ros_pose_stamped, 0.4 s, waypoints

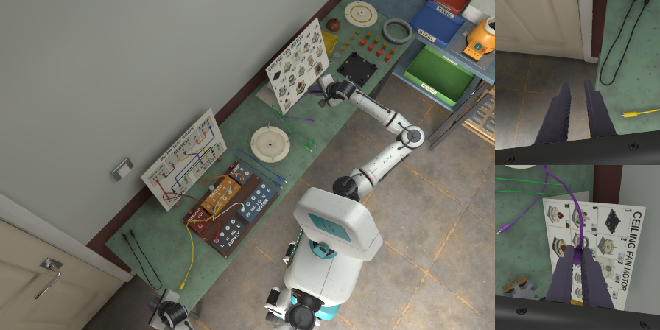R 329 -677 321, 50 -34 -79, 71 -36 61, 11. L 552 398 193, 50 1 -86, 0 -100 0, 20. Base. Camera 245 379 1825, 12 -37 -92, -91 -41 5
right_pose: {position: {x: 0.3285, y: -0.6774, z: 0.3208}, orientation: {x: 0.813, y: 0.485, z: 0.136, w: 0.291}}
right_gripper: {position: 0.0114}
left_pose: {position: {x: 0.5518, y: 0.3984, z: 0.1934}, orientation: {x: -0.966, y: -0.002, z: -0.260, w: 0.002}}
left_gripper: {position: 0.0204}
base: {forward: 0.0000, left: 0.0000, turn_left: 0.000}

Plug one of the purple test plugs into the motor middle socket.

right_pose: {position: {x: 0.3257, y: -0.6801, z: 0.4439}, orientation: {x: 0.678, y: 0.514, z: 0.339, w: 0.403}}
right_gripper: {position: 0.0000}
left_pose: {position: {x: 0.5518, y: 0.3982, z: 0.1936}, orientation: {x: -0.966, y: -0.002, z: -0.260, w: 0.003}}
base: {forward: 0.0000, left: -0.0001, turn_left: 0.000}
